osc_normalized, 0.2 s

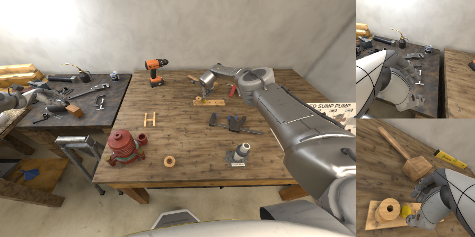R 850 -312 75, 0 0 -100, 81 -59 0, 38, tips 14 24 134, 26 78 136, 7 78 135, -11 43 71. L 717 511 241, 27 -58 -76, -91 -42 0, 31, tips 15 -27 134, 25 -74 135, 7 -74 135, -11 -44 71. Base. Camera 134 -8 692, 65 -9 -76, -14 -99 0

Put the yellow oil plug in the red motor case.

[0.000, 0.000, -0.141, 0.000, 0.000, 0.000, 0.27, 0.000, 0.000, 0.000, 0.000, 0.000, 0.000, 0.000, 0.000, 0.000, 0.000, 0.000, 0.000, 0.000, 0.000, 0.000, 0.000, 0.000, 0.000, 0.40, 0.000, 0.000, 0.000, 0.000, 0.000, 0.000, 0.000, 0.000, 0.000, 0.000, 0.000, 0.000, 0.000, 0.000, 0.000]
